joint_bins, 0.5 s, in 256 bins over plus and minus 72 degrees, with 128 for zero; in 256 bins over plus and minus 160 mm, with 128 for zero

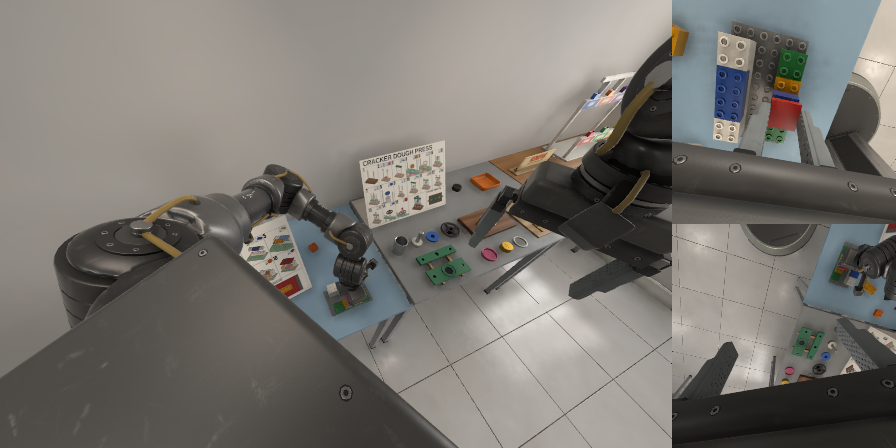R joints 156 3 -128 118 -29 44 -152, 383 -50 550, 0 0 -100, 0 100 0, 110. L joints 60 32 -102 110 -68 -37 -46, 377 191 76, 8 -4 -100, -49 -87 0, 31. Torso joints 834. Base. Camera 110 48 806, 50 40 -77, 62 -78 0

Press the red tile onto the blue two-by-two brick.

128 128 128 128 128 128 128 255 126 128 128 125 131 127 124 38 128 128 128 128
